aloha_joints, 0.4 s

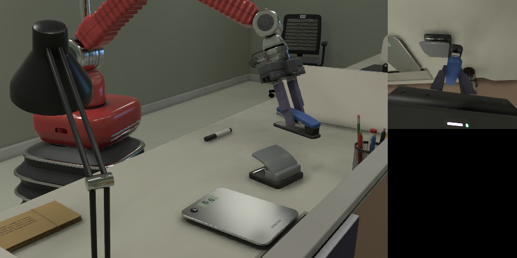R joints 6 44 70 -17 43 37, 809 -141 152, 38 -24 -89, 54 84 0, 35. Camera 977 -1303 502, -35 88 -31, 93 37 -1
[0.111, 0.773, 1.224, -0.294, 0.743, 0.641, 0.28]

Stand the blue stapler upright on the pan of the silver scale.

[0.282, 0.773, 1.223, -0.124, 0.683, 0.239, 0.00]
